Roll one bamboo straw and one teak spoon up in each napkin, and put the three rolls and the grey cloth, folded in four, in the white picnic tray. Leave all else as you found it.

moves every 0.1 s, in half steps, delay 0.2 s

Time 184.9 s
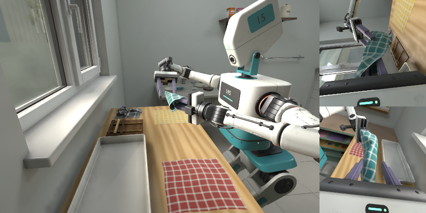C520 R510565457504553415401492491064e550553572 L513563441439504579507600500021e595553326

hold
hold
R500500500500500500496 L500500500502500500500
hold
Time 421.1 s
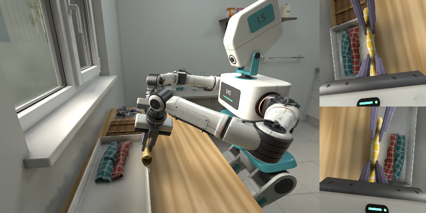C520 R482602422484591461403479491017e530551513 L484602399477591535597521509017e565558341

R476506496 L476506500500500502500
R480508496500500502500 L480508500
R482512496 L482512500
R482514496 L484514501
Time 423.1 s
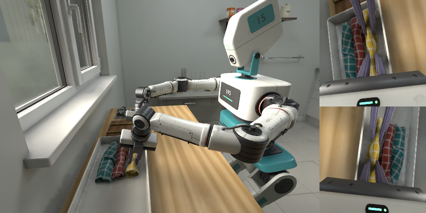C520 R469617420483591461403478491017e531560501 L471617397476590535597523509017e558564349

hold
hold
R498500498498500500517 L500500502500500500517
R496498498 L498498502
hold
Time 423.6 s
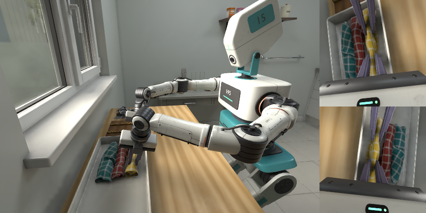C520 R468617420483591461403478491017e531560501 L470617397476590535597523509017e557564349

L500500502
hold
hold
hold
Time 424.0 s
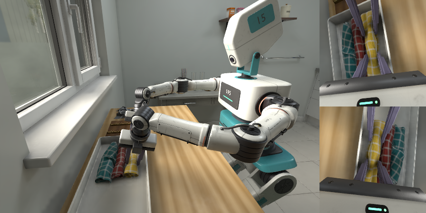C520 R468617420483590461403478491034e531560501 L470617397476590535597523509034e557564349

hold
R500494504 L502492498
R501486506 L503484494
R503478506 L505478492
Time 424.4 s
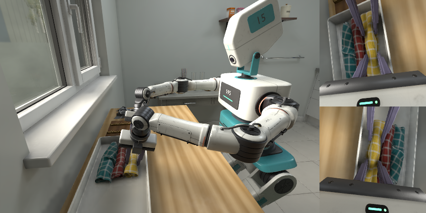C520 R468617420483590461403478491034e531560501 L470617397476590535597523509034e557564349

R503474508 L505476492
R503472510 L505472492
R503470510 L505470490
R503466510 L505466488
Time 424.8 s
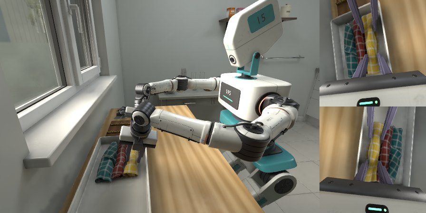C520 R469612422483590461403477491034e531558503 L471612396476590535597523509034e558562348

R505460513 L505460486
R505456516 L507456487
R505454516 L509456487
R505462513 L507460489
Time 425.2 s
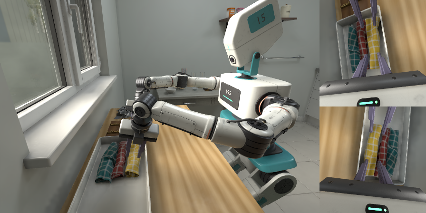C520 R469605424483590461403478491034e531554506 L472605394475590535597523509034e559559348

R503470510 L505470490
R501484506 L501484494
L500496498
L500500500
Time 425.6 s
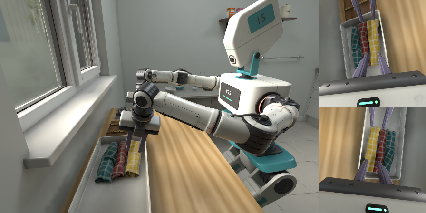C520 R470596427483590461403478491034e531550509 L474596391476590535597523509034e560556347

hold
R500500502502498500505 L502500500
R505496514 L510498501
R507492531504498502511 L520496500498498498500
R510488543506498503500 L528494503496498496500e515488487
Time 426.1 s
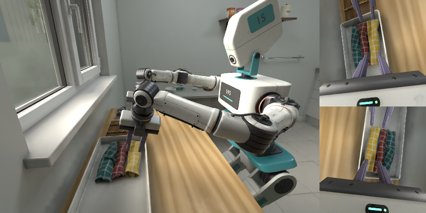C520 R470596428483591461403478490034e531549508 L474596391476590535597523509034e560556347

R512486547508498503507 L532494503494500495500
R513488553508498503500 L536492501494500495500
R513488557508496501506 L538494502495498493500
R508488561508496501500 L540494504495498493500
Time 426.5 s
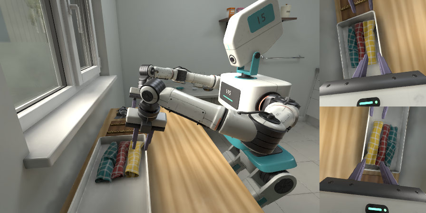C520 R473593437481592465404476488052e530547517 L480594391478592532597521509034e563554344

R504492561508494503507 L540496504495500493500
R500496562510494503500 L540498504495500493500
R494498566510494503507 L540500502497500494500
R491500572510490503500 L542502502495500493500
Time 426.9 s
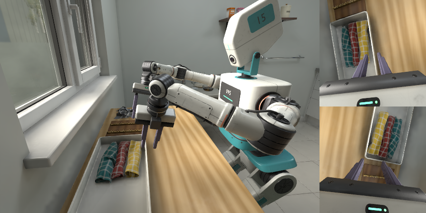C520 R474591449481593469405475483065e531545528 L488593392481594528598517510034e566553342

R489500577510488503507 L544504504495500493500
R484500585512486505500 L548506504495498493500
R484500589512484505508 L550506503495498493500
R483500593512482505500e516494546 L550508503493500493500
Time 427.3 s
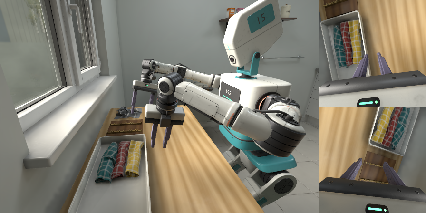C520 R472591465480595475407474475079e533545538 L498594392485596524599513509034e569552339

R481500597514482505507 L552510503493500491500
R481500599514480505500 L552510503495500491500
R479500598514480505508 L550508503495500493500
R479500600514480505500 L548508502495500493500
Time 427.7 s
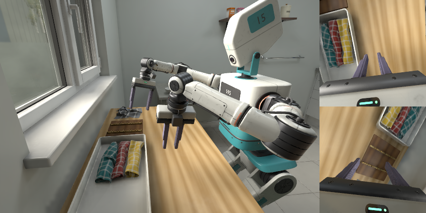C520 R468591488479596481413473458094e536544548 L510596393490598519599508510034e573552336

R479500598514478505506 L546508504495500493500
R479500598514478505500 L544508504495500493500e511494495
R479500596514478503507 L540508502495500493500e511492495
R480500591514478503500 L534508501497500494500
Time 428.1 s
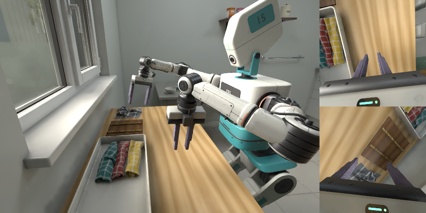C520 R464591507478597486421474444108e540545556 L520597394494599515599505510034e576553334

R480500587514480503505 L530508503496500496500
R481500581512482503500 L524506502496500496500
R483500575510484503504 L518502502
R486500567510484503500
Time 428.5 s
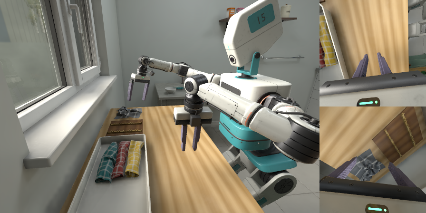C520 R460591528477597492433478429120e542546560 L528599394497599511600502510034e578552333

R487500557510486503500
R488500547508490501500 L500500500
R491500537506492501500
R496500520
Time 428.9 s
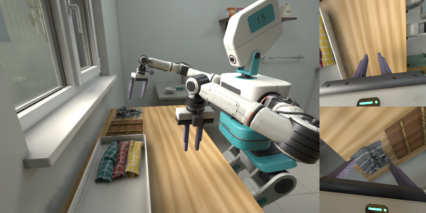C520 R456591543476597496442482420124e543546562 L530599394498599511600501510034e579552333

hold
hold
hold
R502508500502492500500
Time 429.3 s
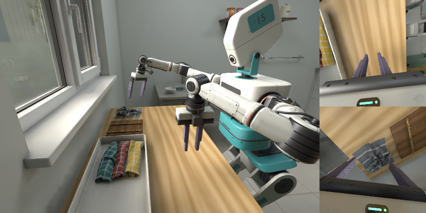C520 R455591548476597498445484418124e543546561 L530599394498599511600500510034e579552333

R504518498504482498500
R504524498506476497500
R504528498508472497500
R506532499508470497500
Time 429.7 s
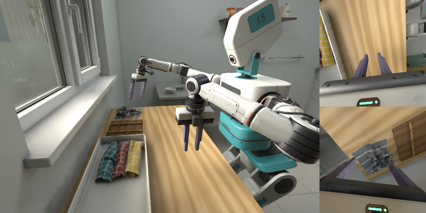C520 R456593548477597498453487413124e543547562 L530599394499599511600500510034e579552333

R508534499506468497500
R506534499506468497500
R506534499506468497500
R504534498506470497500
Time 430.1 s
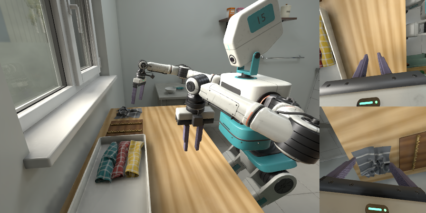C520 R457600548480598498475493403124e543550563 L530599394498599511600500510034e579552333

R504532498504474496500
R502530498504480498500
R502530500504484500500
R500530500502488500500
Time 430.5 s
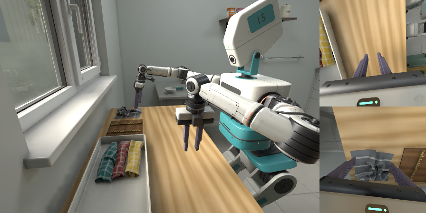C520 R458608547483598498496497400124e543553563 L530599394499599511600500510034e579552333

R498530502502490500500
R496528500502492500500
R498528500500492500500
R498522500500494500500
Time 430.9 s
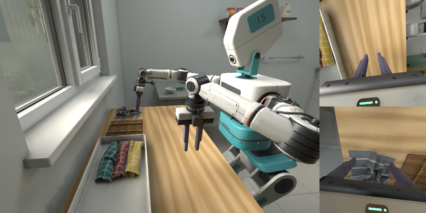C520 R458614547483598499506500400124e543555564 L530599394498599511600500510034e579552333

R498516500500496500500
hold
R500502500
R500500500
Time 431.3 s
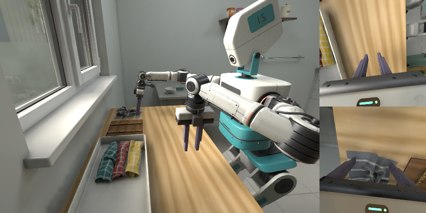C520 R457619547483598498510500400124e542558564 L530599394498599511600500510034e579552333

hold
R500502500
R500504500
R500508500
R500508500
R500508500
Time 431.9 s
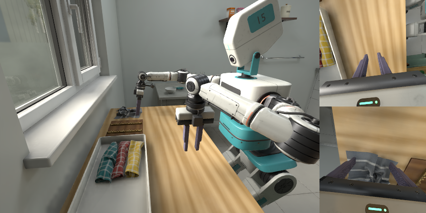C520 R457619547483598498510500400124e542558564 L530599394498599511600500510034e579552333

R500506500
R500504500
R500502500
R500502500
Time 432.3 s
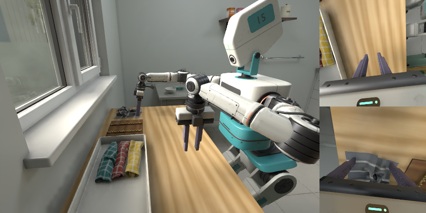C520 R457621547483598498510500400124e542559564 L530599394498599511600500510034e579552333

R500504500
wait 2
R508504501500500498500
R516504501500500496500
R522504502501500494500
R526504502501500492500
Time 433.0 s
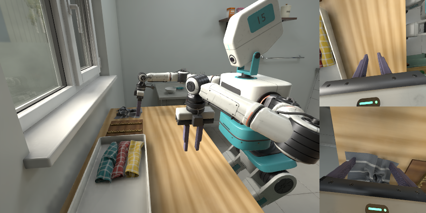C520 R458621547483599498510500400124e543559564 L530599394498599511600500510034e579552333

R530504503501500492500
R532504503501500492500
R536504503501500490500
R538504503501500490500
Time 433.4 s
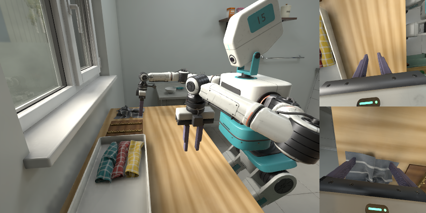C520 R464621548488599499509500400124e544559567 L530599394498599511600500510034e579552333

R544504504501500492500e518490522
R550504505501500492500e522494526
R558504505501500490500e525500528
R562504506501498492500 L500500500
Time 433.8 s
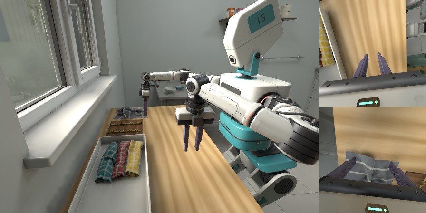C520 R473621548494600499509500400124e548558571 L530600394499599511600500510034e579552333

R564504504501500494500
R564504504501500494500
R564504502500502496500
R562504498500506498500
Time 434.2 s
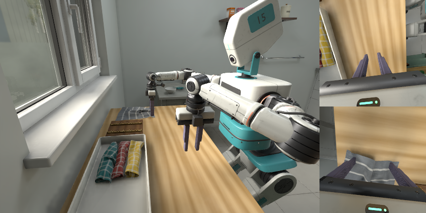C520 R484622549498600500509500400124e555558578 L530599394498599511600500510034e579552333

R563504496500510498500
R563504492500512498500
R559504487500514498500
R556504483500516498500
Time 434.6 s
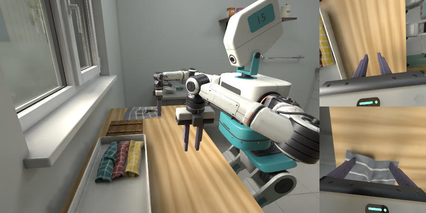C520 R499622548499600500504500400124e564559585 L530599394499599511600500510034e579552333

R552504477500518498500
R549504468500518498500
R548504458500520498500
R547504452500522498500
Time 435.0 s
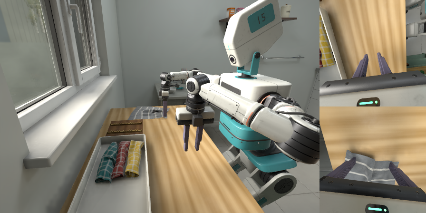C520 R509622545499600500493500400124e571559589 L530599394499599511600500510034e579552333

R539504447500520498500
R531504443500518498500e479488488
R525504442500514498500e471488483
R519504442500512498500
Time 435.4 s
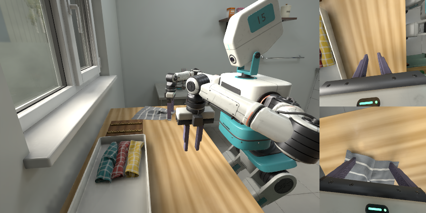C520 R519622533499600500476500403124e571559589 L530599394498599511600500510034e579552333

R516504437498512498500
R516504433500510498500
R514504433500508498500
R514504435500508500500
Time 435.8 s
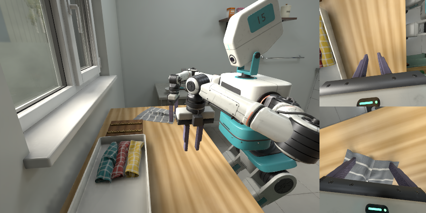C520 R524622520499600500466500406124e564557585 L530599394498599511600501510034e579552333

R513504441500508500500
R511504447500506498500
R508504457500504498500e471490471
R505504466500504500500
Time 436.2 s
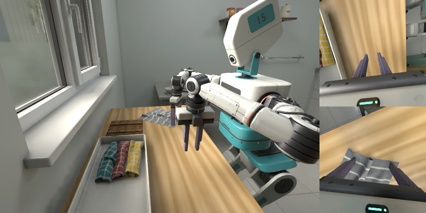C520 R526622508499600500461500408124e555556578 L530599394498599510600501510034e579552333

R504504480
hold
hold
hold
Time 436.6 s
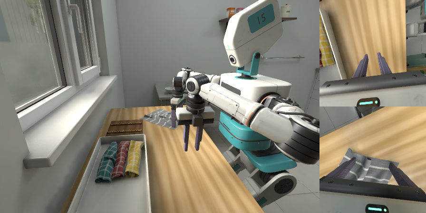C520 R527622501499600500458500409124e550555573 L530599394498599511600500510034e579552333

R499504488500506498500
R496504478500510498500
R495504469500514500500
R493504465500518500500
R492504459500520500500
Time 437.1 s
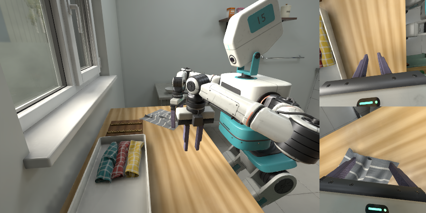C520 R527622499500600500455500411124e548555571 L530599394498599511600501510034e579552333

R492504455500522500500
R492504453500522500500
R492504453500522500500
R492504453500524500500
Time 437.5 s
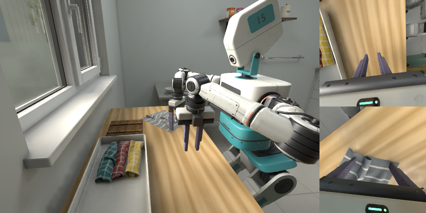C520 R525622490500600500442500418124e543554563 L530599394498599510600501510034e579552333

R490504453500524500500
R490504455500522500500
R492504457500520500500
R494504461500520500500e485492462
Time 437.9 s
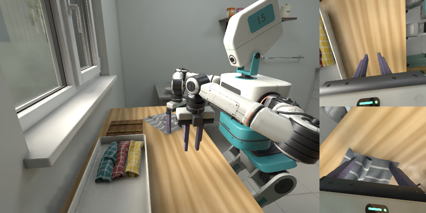C520 R524622480500600500429500430124e537554554 L530599394498599510600501510034e579552333

R495504467500518500500
R494504473500514500500
R496504480500510500500
R497504488
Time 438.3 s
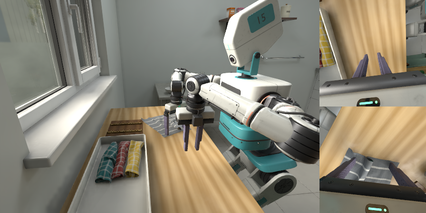C520 R522622472499600501419500441124e534552546 L530599394498599511600501510034e579552333

R499504494
R500504498
hold
R500502500
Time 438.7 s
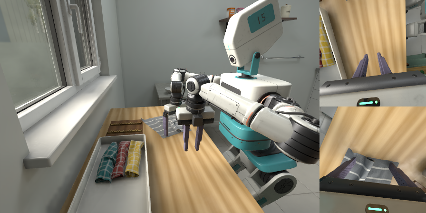C520 R521622470499600501417500445124e533552543 L530599394498599511600501510034e579552333

R500496500
R500486500
R500478498
R500474498
R500476500
R500478502500504500496
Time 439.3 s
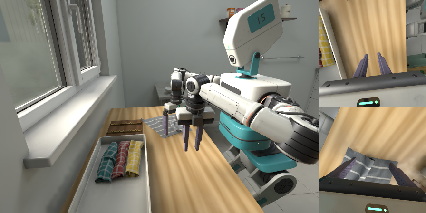C520 R522619469499600501417500445124e533551543 L530599394499599511600500510034e579552333

R504478502498510500500
R506480505498514500487
R509480507500520500500
R511480507500526500488
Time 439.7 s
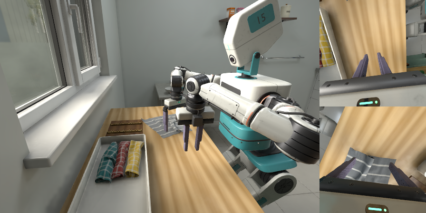C520 R522614470499600500415500448124e534548544 L530599394499599511600500510034e579552333

R513480509498530502500
R515480511498534502487
R515480511498536500500
R515482511498536500489
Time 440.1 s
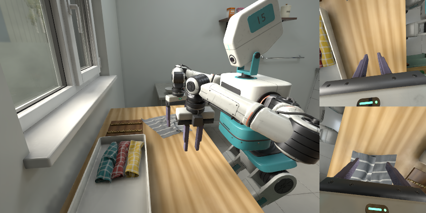C520 R524609471499600499406498465099e535546546 L530599394499599511600500510034e579552333

R515484511498534500500
R515484509498534500490e513480515
R515486509498530500500
R513488509498526500495
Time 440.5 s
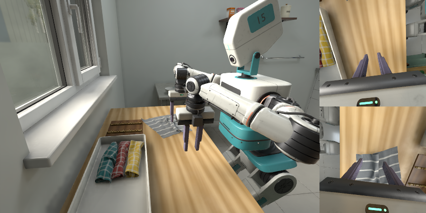C520 R528605474498600498400498491075e537543550 L530599394499599511600500510034e579552333

R509492507498522500500
R506494505498516500500
R504496502500508500500
hold
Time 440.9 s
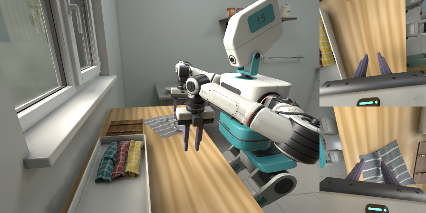C520 R530603476497600497401497513060e540540553 L530599394499599511600500510034e579552333

R500500500500500500500
hold
R500500500500502500500 L498500502500502500500
R502502500500508500500 L491502513500508500500
R506504501500516500495 L483504527500514498500
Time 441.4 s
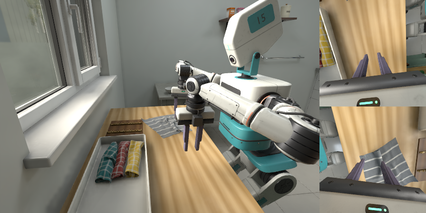C520 R531602476497600497401497516060e540540553 L530599394498599511600500510034e579552333

R508506501498522500500 L474506538500518498500
R510506501498526500492 L470506543502520498500
R512506503500530500500 L466506547502524500500
R512506503500532502496 L463506551502526500500
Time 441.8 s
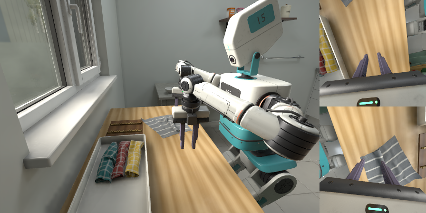C520 R532603476496600496404498527054e540539553 L526600400501599511600499500034e573552336

R514508503498534502500 L463506555504528498500
R514508501496536500496 L463508557504528498500e453496548
R514508501498536500500 L461508557504528500500
R514508503498536500496 L460508559504530500500
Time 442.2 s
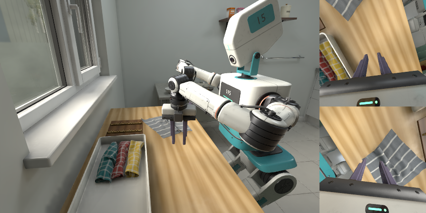C520 R535604477494600497413497550048e541538554 L519602411504599512598498480034e562552346

R514510501498536500500 L462508559504530500500
R512510503498536502497 L467508557504528500500
R512510501498534502500 L471510556504526500500
R512508501496532500500e506490503 L473510554504526502500
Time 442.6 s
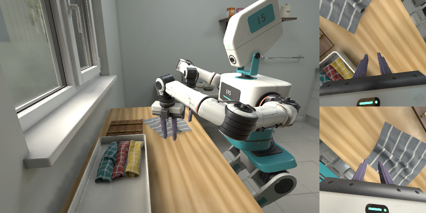C520 R538606477494600496428498570040e542538555 L511603422508599513592498461034e551552358

R510510503498530500500 L477510550504524502500
R508510503498526502496 L486510545504520500500
R508510501498522502500 L492512541504518500500
R506510501498520500500 L496514540504518500500
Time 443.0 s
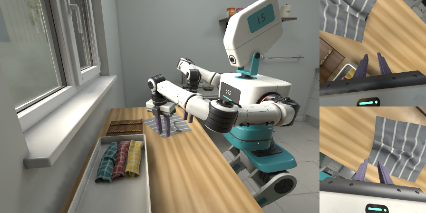C520 R540608478492600497451499587037e543536555 L504605436511598514581499441034e545553370

R504512500498516500500 L498516538502518500500
R502514500500512500500 L500518538500518500500
R500514500500508502500 L503520536500516500500
R500514498500508502500 L503522536502516500500
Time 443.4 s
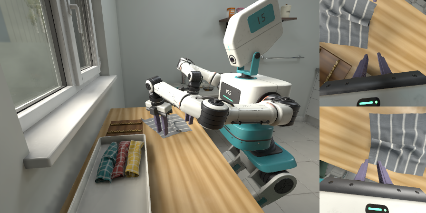C520 R542611478491599496465500594033e543536555 L503609445514598515572500430034e542555378

R502516498500508500500 L503522534502516500500
R502518500500508500500 L503522532500514500500
R500516500498506502500 L503520528500512500500
R500514498498504502500 L504518524500510500500
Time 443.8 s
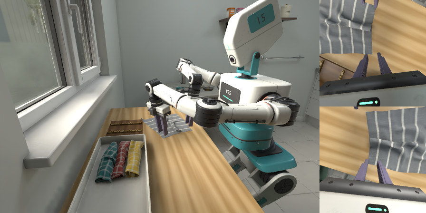C520 R542614478489599497471500596033e542537554 L504613452516598513563501423034e540557386

R500512498500504500500 L504514520500510500500
R500508500502504500500 L503510516500508500500
R500504500 L501506508
L500502502
